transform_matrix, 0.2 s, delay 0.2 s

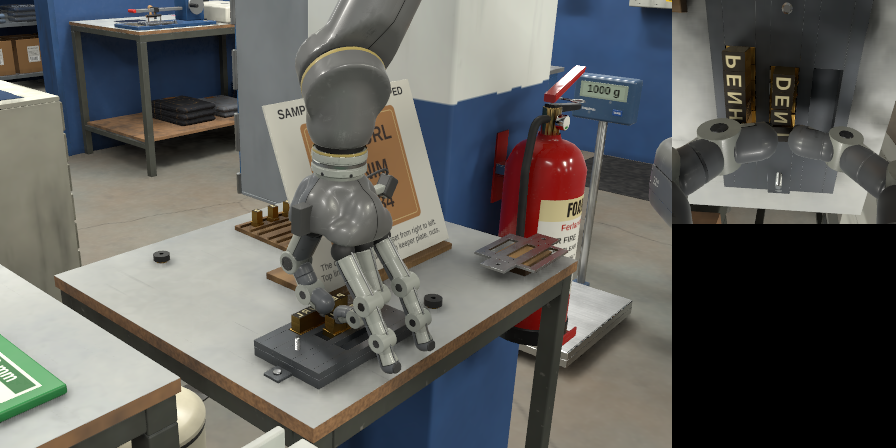R 510 -1 43, 2 -3 -100, -81 58 -4, 6, tips 0 -16 158, 30 108 169, 0 13 161, -30 108 169. Base. Camera 418 760 446, 11 -93 -35, -99 -12 1
matrix: -0.585 -0.811 0.024 0.510 -0.811 0.584 -0.030 -0.001 0.010 -0.037 -0.999 0.043; gripper: 0.006; thumb: 0.000 -0.016 0.158; index: 0.030 0.108 0.169; middle: 0.000 0.013 0.161; ring: -0.030 0.108 0.169
base: 0.000 0.000 0.000

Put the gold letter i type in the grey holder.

gripper: 0.003; thumb: 0.000 -0.015 0.158; middle: 0.000 0.012 0.161; ring: -0.030 0.108 0.170
